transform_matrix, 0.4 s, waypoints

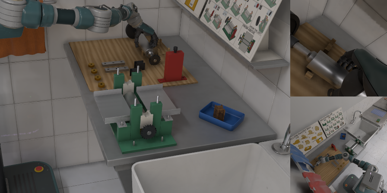R 710 144 896, 0 8 -100, 100 2 0, 64, tips 15 7 124, 21 86 125, 4 86 125, -13 86 122, -28 89 109. Base. Camera -32 -1655 1739, 34 79 -51, 93 -36 6
matrix: -0.017 1.000 0.002 0.710 0.997 0.017 0.076 0.144 0.076 0.004 -0.997 0.896; gripper: 0.064; thumb: 0.015 0.007 0.124; index: 0.021 0.086 0.125; middle: 0.004 0.086 0.125; ring: -0.013 0.086 0.122; little: -0.028 0.089 0.109
base: 0.000 0.000 0.000

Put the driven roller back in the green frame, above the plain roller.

matrix: -0.017 1.000 0.004 0.711 0.997 0.017 0.077 0.144 0.077 0.005 -0.997 0.896; gripper: 0.055; thumb: 0.015 0.013 0.124; index: 0.021 0.081 0.125; middle: 0.004 0.081 0.125; ring: -0.013 0.081 0.122; little: -0.028 0.084 0.109
